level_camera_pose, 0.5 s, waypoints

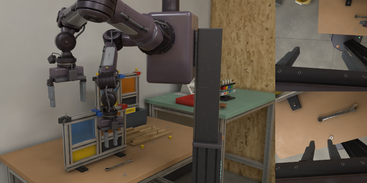R -121 475 1257, 1 100 0, 84 -1 54, 32. L -247 228 1028, 0 100 0, 72 0 69, 110. Base. Camera 1344, 0 19 98, 100 1 0
R470619564501600500584499554032 L438557507500600500572500569110 B500500500

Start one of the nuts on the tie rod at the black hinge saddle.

R486642561500600500545500589032
